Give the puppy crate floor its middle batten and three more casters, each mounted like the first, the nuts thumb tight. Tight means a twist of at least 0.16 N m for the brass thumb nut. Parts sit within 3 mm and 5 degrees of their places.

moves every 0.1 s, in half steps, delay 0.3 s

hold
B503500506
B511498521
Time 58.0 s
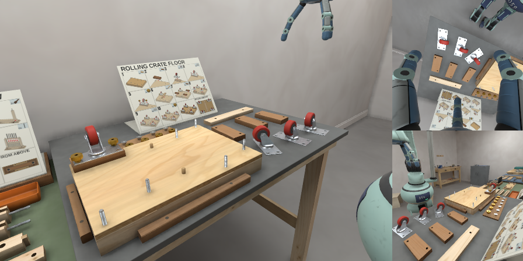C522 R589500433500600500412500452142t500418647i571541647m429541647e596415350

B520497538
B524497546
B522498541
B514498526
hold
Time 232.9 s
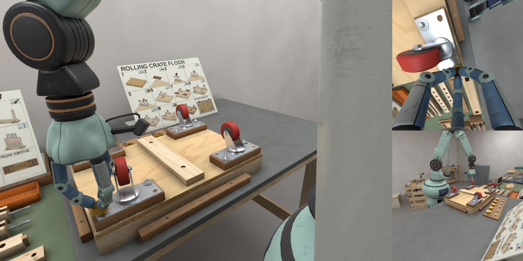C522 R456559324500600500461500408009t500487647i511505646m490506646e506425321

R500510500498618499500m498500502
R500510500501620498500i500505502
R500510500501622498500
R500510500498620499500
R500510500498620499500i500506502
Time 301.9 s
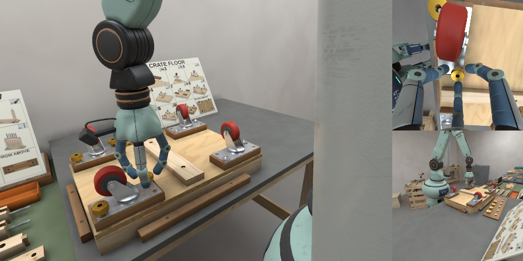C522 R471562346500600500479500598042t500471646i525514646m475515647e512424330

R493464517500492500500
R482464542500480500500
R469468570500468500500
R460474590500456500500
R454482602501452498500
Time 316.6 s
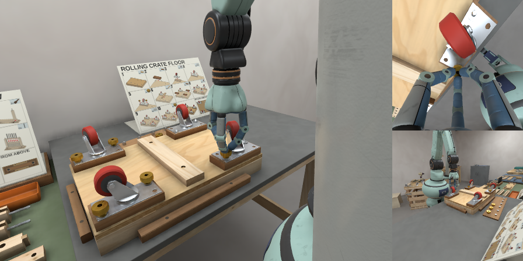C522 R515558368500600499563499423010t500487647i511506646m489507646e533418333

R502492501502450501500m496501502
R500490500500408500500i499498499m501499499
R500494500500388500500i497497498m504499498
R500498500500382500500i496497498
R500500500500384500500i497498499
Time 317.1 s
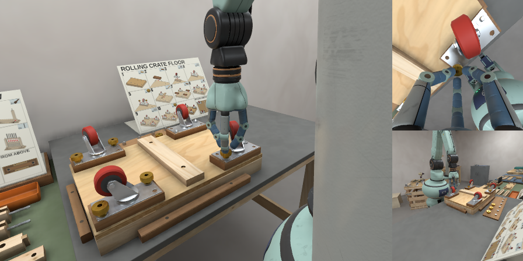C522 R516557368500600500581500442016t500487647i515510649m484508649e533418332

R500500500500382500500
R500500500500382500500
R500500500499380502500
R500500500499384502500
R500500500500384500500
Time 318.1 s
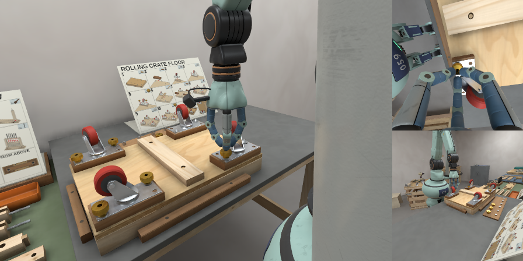C522 R516556368500600500496500600010t500487647i511507647m488507647e534417331

R500500500500384500500
R500500500500384500500
R500500500500384500500
R500500500500382500500
R500500500500382500500
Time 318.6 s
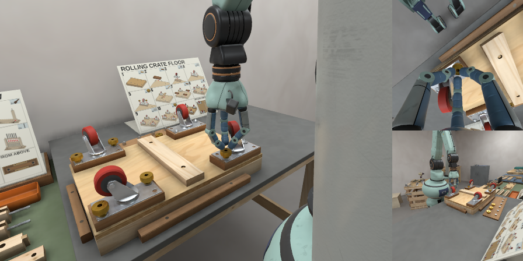C522 R516556368500600500408500540010t500487647i511507647m488507647e534417331

R500500500500382500500
R500500500500382500500
R500500500500384500500
R500500500500384500500
R500504500500382500500
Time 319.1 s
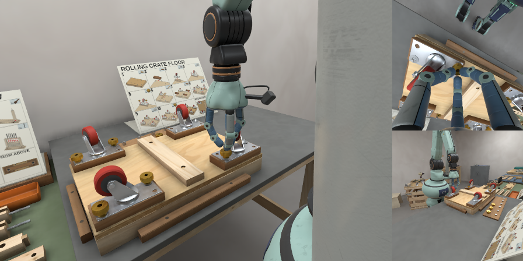C522 R516556368500600500432500426010t500487647i511507647m488507647e534417331

R500508500500390500500
R500514500500432500500
R500516500500486500500
R501510498500546500500
R502510501500594500500m501500500
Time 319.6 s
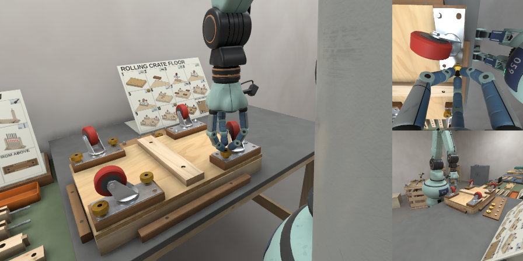C522 R516558368500600500521500402010t500487647i511507647m488507647e533418333

R502510501500616500500
R500508500500622500500
R500508500501622498500
R502508501501620498500i500502501
R502508501500620500500m500499501
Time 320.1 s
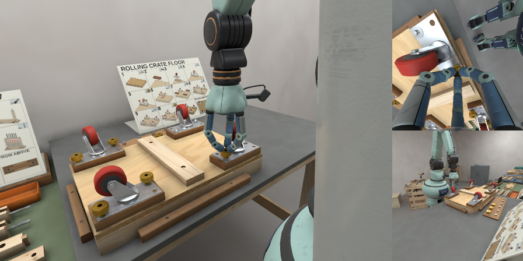C522 R516558368500600500456499410009t500487647i511505646m489507646e533418333

R501510503500622500500i500503501
R501510503498622499500m500498501
R500510500498622499500m499498501
R500510500500618500500
R503510499500618500500i499504501
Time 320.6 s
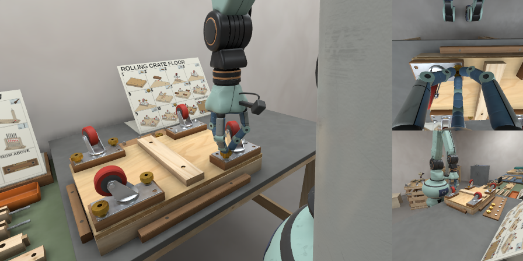C522 R516558368500600500400500502009t500487646i512505646m490507646e533418333

R503508499498622499500t500501500m498499501
R500508500498622499500
R500510500498620499500i499504501m497499501
R500510500498620499500i499505501
R500508500498620499500
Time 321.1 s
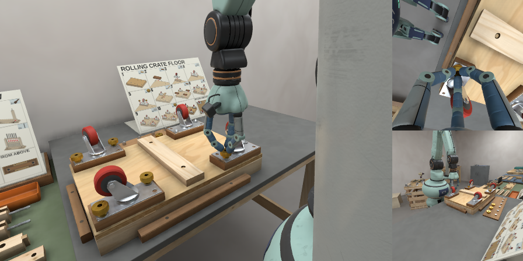C522 R516558368500600500458500591009t500487647i512505646m490506646e533418333

R501508498500622500500m497500502
R501508498500620500500i500505502
R500508500500620500500
R500508500498622499500t500502499m497500502
R500510500498620499500i501505502m497501502
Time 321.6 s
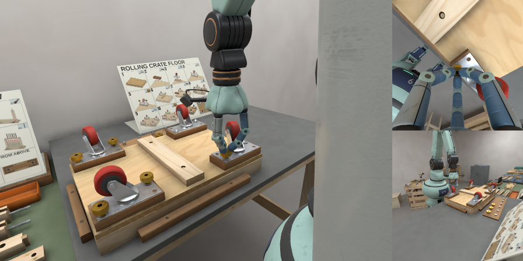C522 R516558368500600500563500578009t500487647i510506646m490506646e533418333

R500510500500620500500
R500510500500622500500i502505502
R501510498500620500500
R501510498500610500500
R500510500500572500500i503505502
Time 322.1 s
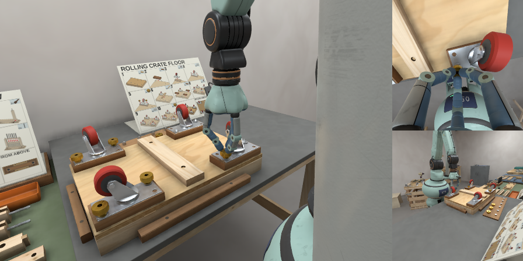C522 R516558368500600500594500465008t500487647i509506646m489506647e533418333

hold
Rm497500502
Ri504505502
R500508500
R500502500i504504502
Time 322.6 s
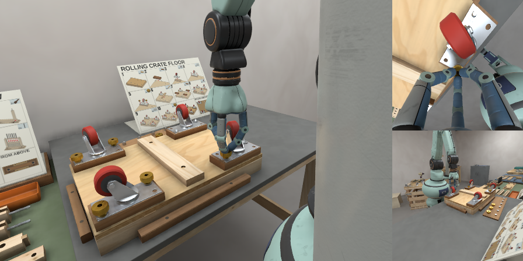C522 R516558368500600500564500423008t500488646i510507646m489507647e533418333

R502494501500494500500i504504502m496500502
R501490498500454500500t500499500
R501490498500408500500i500498500m500500499
R500494500500386500500i498496499m502500499
R499498502500384500500
R500500500500382500500m502500499
R500500500499382502500i499499499
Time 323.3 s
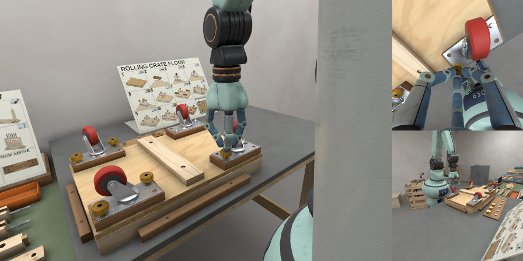C522 R516556368500600500596500471012t500487646i513509648m487506647e534418331

R500500500499384502500
R500502500502382501500
R500502500502384501500
R500500500500384500500
R500500500500382500500
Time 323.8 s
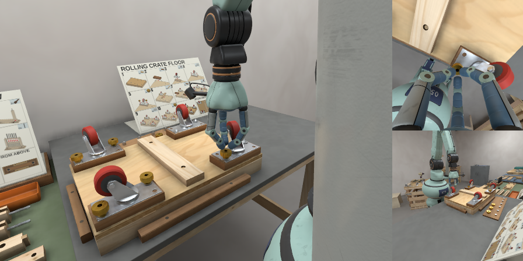C522 R516556368500600500567500574009t500487646i511506647m489506647e534418331

R500500500500382500500
R500500500500382500500
R500500500500382500500
R500500500500384500500
R500500500500382500500
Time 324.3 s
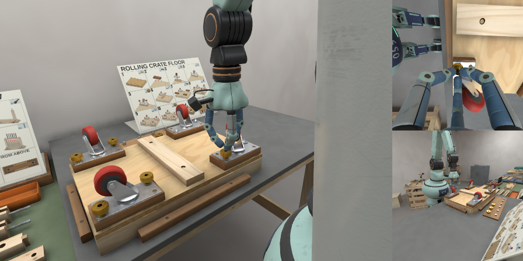C522 R516556368500600500463500593009t500487646i511506647m489506647e534418331

R500500500500382500500
R500500500500382500500
R500500500500384500500
R500500500500382500500
R500500500500384500500
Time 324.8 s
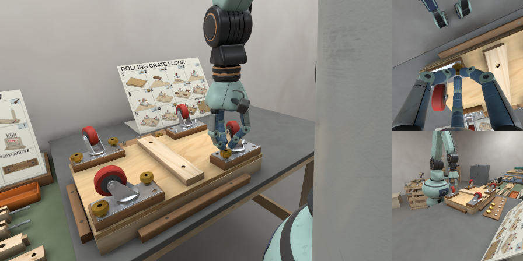C522 R516556368500600500402500518009t500487646i511506647m489506647e534418331

R500500500502384501500
R500502500502384501500
R500502500500384500500
R500504500500382500500
R500508500500390500500
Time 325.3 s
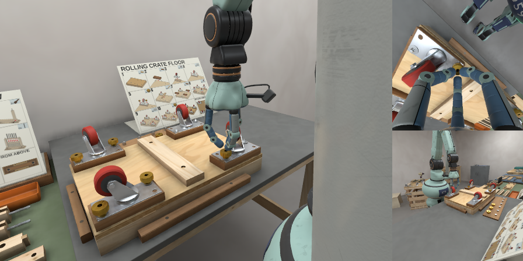C522 R516556368499600500441500419009t500487646i511506647m489506647e534418331

R500512500500432500500
R500514500500486500500
R500510500500546500500
R500508500500594500500
R502508501500616500500
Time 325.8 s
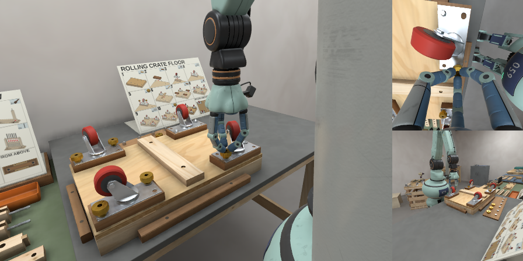C522 R516558368500600499522499402009t500487646i511506646m489506646e533418333

R502508501500620500500t500502499i497500499m502498499
R500508500500622500500t500505498i493498497m506496497
R500508500498620499500t500508496i489495494m510493494
R500506500498620499500i491496495
R501506498499620497500i495497497
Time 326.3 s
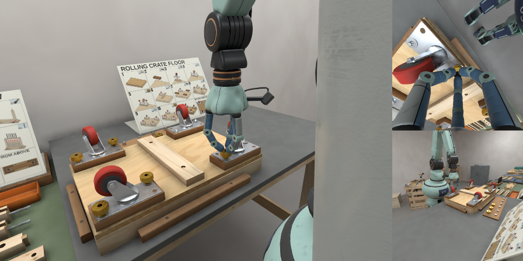C522 R516559368499600500436499423008t500487646i511505646m490507646e533418333

R501506498498620499500m506494496
R498504499500620500500t500498502i507506505m496502503
R498504499500620500500
R498504499500622500500
R498506499500620500500m496502502
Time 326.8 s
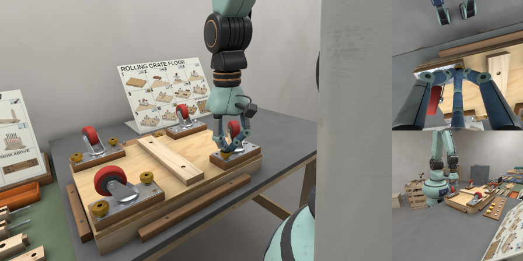C522 R516559368500600500403500524000t500489645i505500642m493505644e532419334

R497506501500620500500t500498501i504504502m495502502
R497506501499618502500i504504503m494503503
R499506502500622500500t500498501i505505503m494503503
R499506502500620500500m494504503
R499506502500620500500t500498501i505506503m493504503
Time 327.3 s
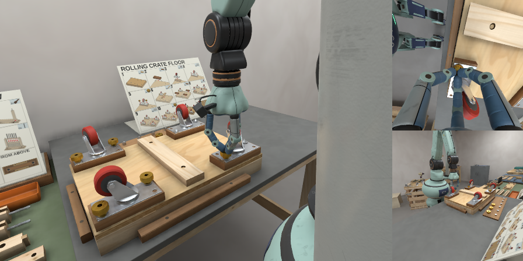C522 R516559368500600499490501600004t500488646i508504645m492504645e532419334

R499506502500620500500i506506503
R499506502500620500500i506506504m493504504
R499506502500620500500m493504504
R502508501500622500500i507506504
R502508501501620498500m493503504
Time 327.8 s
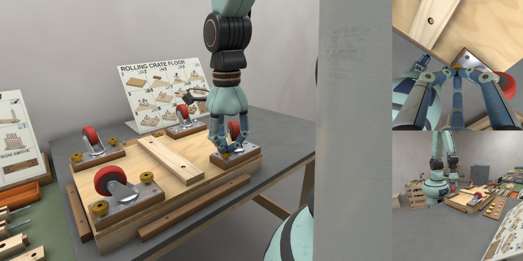C522 R516559368500600499585501553007t500487647i509505645m490506645e532419334

R500508500501618498500i507506504
R500508500500618500500i507506504m492503504
R503508499500612500500t500501500m492503504
R501508498500572500500i508505504
R501508498500526500500t500501499
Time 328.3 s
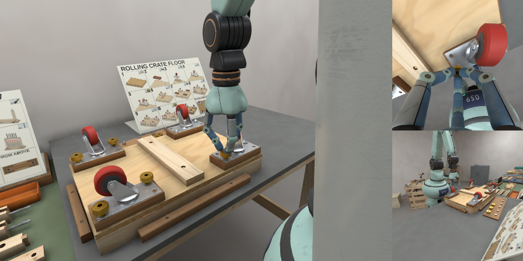C522 R515559368500600500584500446009t500486647i510506646m490507646e532419334

hold
Rm491502504
Ri508505504
R501502498
R500494500498492499500
R500492500498452499500i507504503m492502503
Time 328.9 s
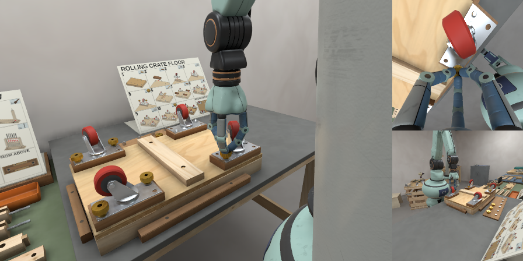C522 R516559368500600500563500423009t500487646i510506646m490507646e533418333

R500492500500408500500i498498498m500500499
R500494500502388501500i494496497m505498497
R500498500500382500500m507498497
R500500500500382500500
R500500500499382502500
